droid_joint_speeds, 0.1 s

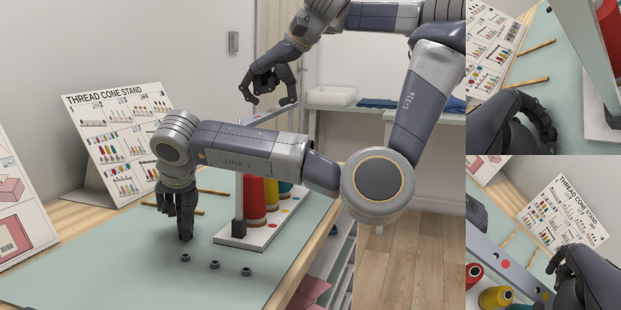R joints -12 94 -88 88 58 -104 89, 423 113 244, 0 -15 -99, 100 3 0, 26, tips 16 18 108, 16 76 109, 6 44 66, -10 42 58, -22 41 52. L joints 56 41 -55 70 66 -78 -64, 522 291 22, 0 0 -100, -55 83 0, 24, tips 15 -28 124, 24 -66 125, 6 -67 125, -10 -40 66, -22 -39 60. Torso joints 618. Base. Camera 117 961 372, 40 -88 -25, -91 -42 0

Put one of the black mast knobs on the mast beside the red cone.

[-0.03, 0.21, -0.02, -0.07, 0.20, 0.02, -0.02, 0.60, 0.000, 0.000, 0.000, 0.000, 0.000, 0.000, 0.000, -0.004, 0.018, 0.000, -0.002, 0.019, 0.005, -0.005, 0.017, -0.02, -0.01, 0.00, -0.04, -0.01, 0.04, -0.03, 0.92, 0.000, 0.000, 0.000, 0.002, -0.019, 0.001, 0.005, -0.014, 0.001, 0.000, 0.000, 0.000, 0.000, 0.000, 0.000, 0.012, 0.000, 0.000, 0.00]
